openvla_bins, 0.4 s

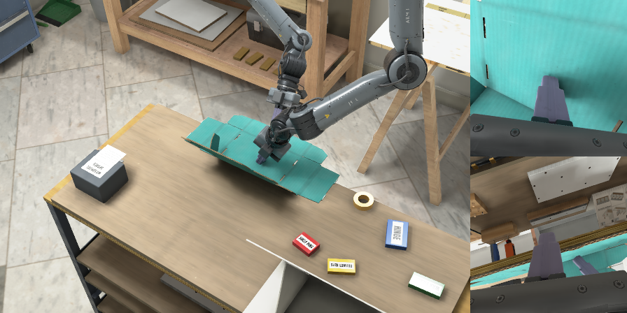R 129 -94 1983, -28 96 7, 80 28 -53, 0. L 80 7 1860, -29 46 84, 76 64 -8, 0. Base. Camera 1380, -6 -69 -72

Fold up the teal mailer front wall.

115 116 94 128 128 128 0 128 128 128 128 128 128 0 128 128 128
